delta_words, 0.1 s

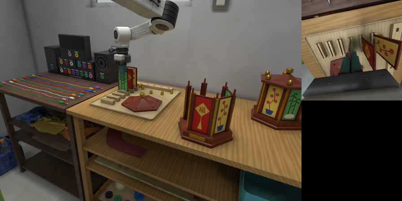R -152 291 1053, 0 100 0, 43 0 90, 7. Base. Camera 415, 1 39 92, 100 -3 0

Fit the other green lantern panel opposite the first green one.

R up 8 close 7 B500500500
